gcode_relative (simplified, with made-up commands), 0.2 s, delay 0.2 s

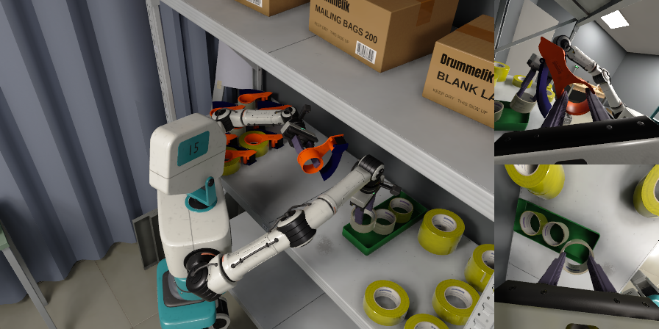R 604 -54 133, 12 16 -98, -76 -62 -20, 55. L 450 87 281, 0 -100 0, -82 0 58, 44. Base. Camera 57 -1033 1301, 12 74 -66, 98 -18 -3

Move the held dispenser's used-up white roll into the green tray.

T1 G91 G1 X1.7 Y-0.2 Z-1.8 A-1.3 B-0.3 C0.0 S67.6
T2 G91 G1 X0.0 Y0.0 Z0.0 A0.0 B0.0 C0.0 S58.2
